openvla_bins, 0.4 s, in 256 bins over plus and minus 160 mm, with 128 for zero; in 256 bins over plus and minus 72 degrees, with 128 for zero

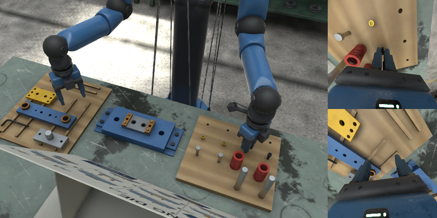R -337 -45 1073, -1 66 75, 85 -39 35, 69. L 277 123 964, -1 66 75, 78 -47 42, 11. Base. Camera 842, 1 -66 -75

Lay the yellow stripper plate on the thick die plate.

61 109 145 129 102 99 187 128 128 128 128 128 128 0 128 128 128
